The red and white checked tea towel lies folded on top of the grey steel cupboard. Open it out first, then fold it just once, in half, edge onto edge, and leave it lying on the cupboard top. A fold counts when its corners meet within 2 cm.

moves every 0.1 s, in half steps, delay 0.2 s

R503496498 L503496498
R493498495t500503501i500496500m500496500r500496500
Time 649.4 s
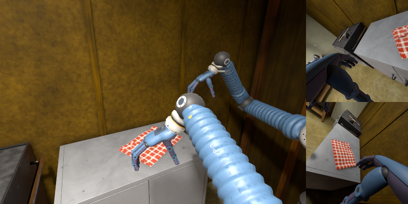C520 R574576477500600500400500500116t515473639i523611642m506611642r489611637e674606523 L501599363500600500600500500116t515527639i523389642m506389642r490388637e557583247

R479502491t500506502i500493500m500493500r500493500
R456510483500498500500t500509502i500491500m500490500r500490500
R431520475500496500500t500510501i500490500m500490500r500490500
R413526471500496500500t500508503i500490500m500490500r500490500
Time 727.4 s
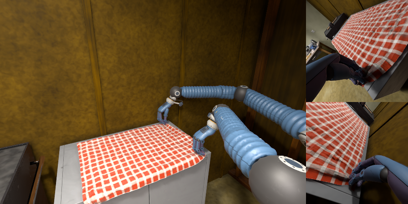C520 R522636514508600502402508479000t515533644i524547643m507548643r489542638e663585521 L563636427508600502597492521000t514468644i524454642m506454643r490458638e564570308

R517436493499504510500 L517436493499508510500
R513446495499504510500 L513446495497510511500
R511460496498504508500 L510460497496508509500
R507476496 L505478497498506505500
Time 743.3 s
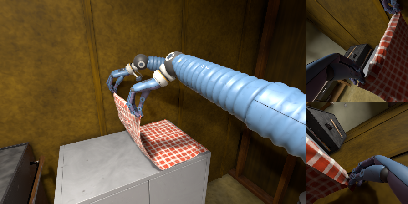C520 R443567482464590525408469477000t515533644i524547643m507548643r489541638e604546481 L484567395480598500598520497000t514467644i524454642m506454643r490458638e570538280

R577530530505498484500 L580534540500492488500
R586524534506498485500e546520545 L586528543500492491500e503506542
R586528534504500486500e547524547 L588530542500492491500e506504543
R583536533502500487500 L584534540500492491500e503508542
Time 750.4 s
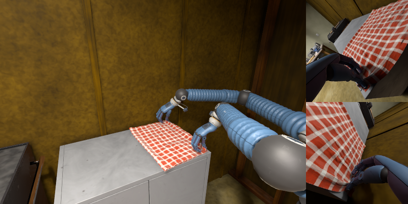C520 R522633519490594533404500472031t515518645i523564642m506565642r489565637e670593522 L565634434501600500598499520030t515481644i523436642m506436642r489435638e569562316

R496438484497500499500 L494436494
R486428480492502498500 L485426490500504500500e509470495
R477426472486504496500 L475426484499508503500e508466491
R471432468484504495500e454448487 L470432483499508503500e506474485
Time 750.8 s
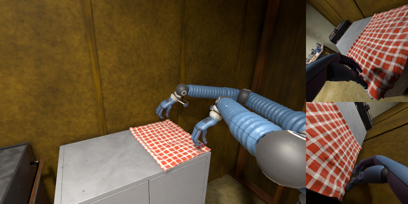C520 R522624518491594532404500472031t515518645i523564642m506565642r489565637e669591522 L564625433501600500598499521030t515481644i523436642m506436642r489435638e570558314

R474450474486504496500 L473450485499506503500e502488492
R480470481489504497500 L480468488500506500500e500496496
R492484491 L493484495500504500500
L501492497
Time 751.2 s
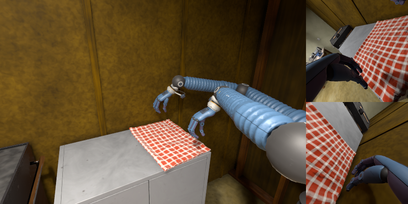C520 R516612512494597522403500475031t515518645i523564642m506565642r489565637e661580520 L558612430500600500599500516030t515481644i523436642m506436642r489435638e570552310

hold
hold
hold
R490500490 L485500494
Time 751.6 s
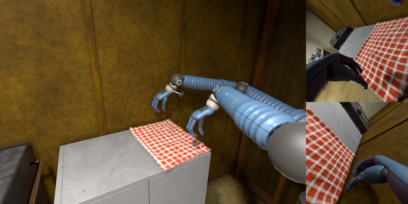C520 R515610511495598520403500476031t515518645i523564642m506565642r489565637e660578519 L557610430500600499599500514030t515481644i523436642m506436642r489435638e570551309

R475506480497498499500 L467508491500498500500
R454514464492498498500 L439518486
R437520453489498497500 L417524483501496502500e487530498
R426526445489498497500 L402528482501496502500e488530500
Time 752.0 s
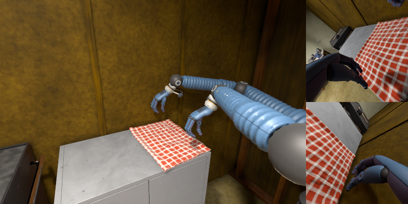C520 R512611509495598519403500475031t515518645i523564642m506565642r489565637e657576518 L554611429500600499599500514030t515481644i523436642m506436642r489435638e570552308

R422528443490498499500 L400528481500496500500e489534504
R422530443488498500500 L398530482500496500500e481562506
R422528443487498498500 L397530480501496502500e477576504
R426530446487498498500 L401532480501496502500
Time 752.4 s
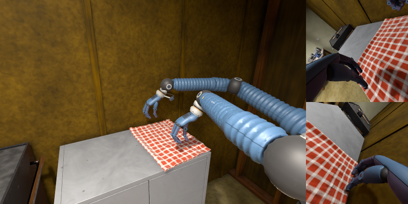C520 R497618498498599511403501474031t515518645i523564642m506565642r489565637e643568512 L534618426500600499599500517030t515481644i523436642m506436642r489435638e567557305

R429522448490498499500 L409524480501496502500
R450518460493500499500e432516469 L432518485
R468510472496500500500e453514478 L456510491501498502500e496534518
R488504486e473512488 L481502495e498528517
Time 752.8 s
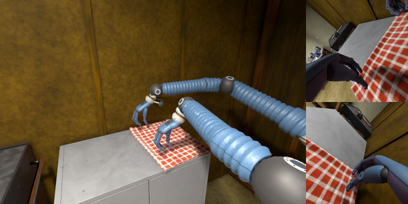C520 R481624487500600503404500473031t515518645i523564642m506565642r489565637e626565504 L512624423501600499598500520030t515481644i523436642m506436642r489435638e563569304

R497494495498500501500
hold
hold
R503496496
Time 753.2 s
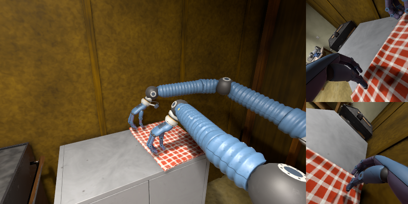C520 R476627483500600500404500473031t515518645i523564642m506565642r489565637e621566501 L506626422500600500598500521030t515481644i523436642m506436642r489435638e562572305

L502498499
R503498498 L502498499
R502506499 L502508499
R499516498501498502500 L502518499501500502500
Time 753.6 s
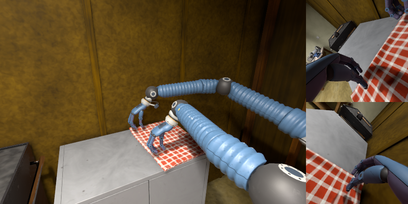C520 R476627483500600500404500473031t515518645i523564642m506565642r489565637e620566501 L506627422500600500598500521030t515481644i523436642m506436642r489435638e562573305

R499526498 L499528498
R499530498 L499530498
R501524497 L502526499
R503518496 L503520498e498534513
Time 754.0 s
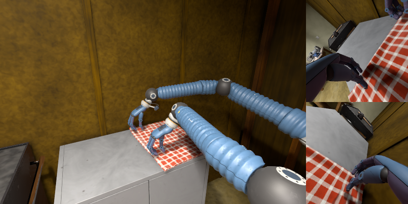C520 R476631483499600500404499472031t515518645i523564642m506565642r489565637e620568502 L506631422499600500598501521030t515481644i523436642m506436642r489435638e561576305

R503512498 L503514496e497538511
R503510498 L501512497e498538513
R503506498 L502508499e500530516
hold
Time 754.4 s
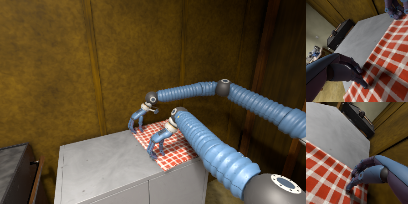C520 R475636483499600500404499472031t515518645i523564642m506565642r489565637e620569502 L506636422499600500598501521030t515481644i523436642m506436642r489435638e560582305

hold
hold
Rt501500500
hold
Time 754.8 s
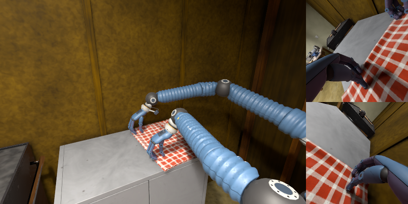C520 R476637483499600500404500472031t514518645i523564642m506565642r489565637e619569502 L506637422499600500598501521030t514481644i523436642m506436642r489435638e560583305

L503504496
L503506496t501501500
hold
L502506499
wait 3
R501498497 L503502498
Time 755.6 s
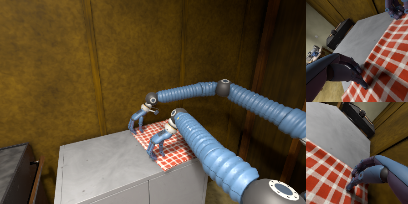C520 R476637483499600500404500472030t515519644i523564642m506565642r489565637e619569502 L506637422500600500598500521031t514481644i523436642m506436642r489435638e560583305

L503498496
R498496497 L498498497
R496496493t501501500 L493498492
R492498491 L487498489
R489496488 L483498487
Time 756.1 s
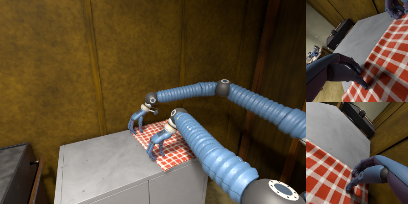C520 R475637483500600500404500472031t515518644i523564642m506565642r489565637e619569501 L505637422500600500598500521032t515482644i523436642m506436642r489435638e560583305

R484496488 L480498484t500499500
R483498487t500501500 L477498483
R483498487t500501500 L475498484
R483496487 L475498484
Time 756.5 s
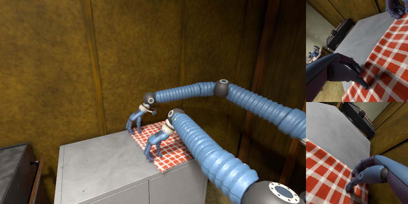C520 R472637481500600500404500472031t515518644i523564642m506565642r489565637e616569500 L501637420500600500598500521032t515483644i523436642m506436642r489435638e560583303

R484496488 L478498485t500498500
R484498488 L480498486
R490498490t500501500 L484498488
R493496492 L488498491t499498500
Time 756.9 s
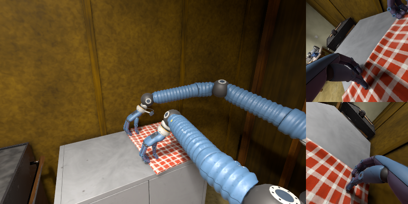C520 R467637479500600500404500472031t515518644i523564642m506565642r489565637e611568496 L496637417500600500598500521031t515482644i523436642m506436642r489435638e559584302

hold
hold
Rt500501500
hold
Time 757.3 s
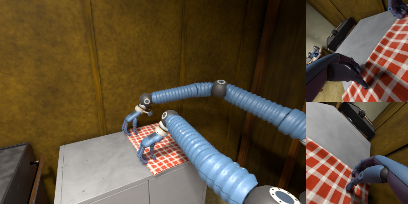C520 R466637478500600500404500472030t515519644i523564642m506565642r489565637e610568496 L494637416500600500598500521031t515481644i523436642m506436642r489435638e559584302

hold
R503482498t500499500i500502500m500502500r500502500 L503484498t500501500i500498500m500498500r500498500e504492516
R506466499 L506468499
R515448503t500498500m500501500r500501500 L517448502t500502500
R527438512 L532440505
R551440529 L559440508
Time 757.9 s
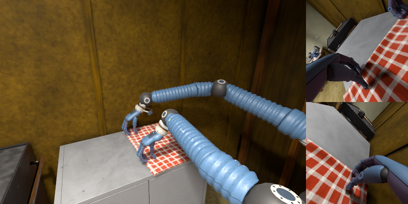C520 R467633478499600500404500472033t515518644i523566642m506566642r489567637e612567496 L494633416499600500598501521033t515482644i523434642m506434642r489433638e560581302

R570452543 L582452511e507474508
R581464553 L596464512e507474508
R582472555 L601470512
R581476553 L604478513
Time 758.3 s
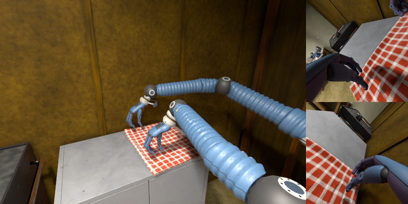C520 R478622486499600500404499472034t515517644i523566642m506566642r489567637e625566504 L508623418499600500598501521034t515483644i523434642m506434642r489433638e561574300

R581486551 L604486513e511476519
R579490547 L600492515e517456527
R577492544 L598494518e517468530
R574498541499502498500 L597500521e513492539
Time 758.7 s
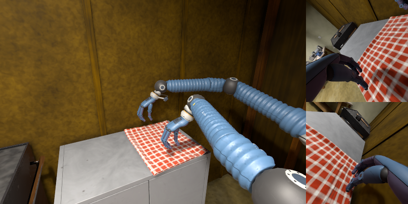C520 R492619496499600500404499472034t515517644i523566642m506566642r489567637e638569511 L526619421499600500598501521034t515483644i523434642m506434642r489433638e561570301

R570500539501504497500 L593504523500500496500e516486541
R567504533500504496500 L588508522e523470545
R561504530500504496500 L581510521e521480546
R547504522 L564508517501500497500e512498534
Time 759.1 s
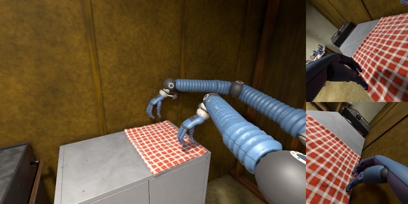C520 R508619505499600500404500473034t515517644i523566642m506566642r489567637e652577517 L546620426499600500598501521034t515483644i523434642m506434642r489433638e565564305

R530506513501502497500 L543508510
R514500504 L520502503
hold
hold
